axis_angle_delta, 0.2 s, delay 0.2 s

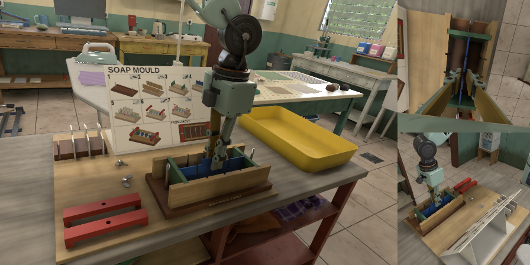R 922 -299 106, 0 0 -100, 1 -100 0, 18. Camera 562 -785 484, 46 77 -45, 88 -46 13

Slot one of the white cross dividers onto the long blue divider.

position: -2.5 2.0 6.5; rotation: -0.21 0.01 -0.98 2.3
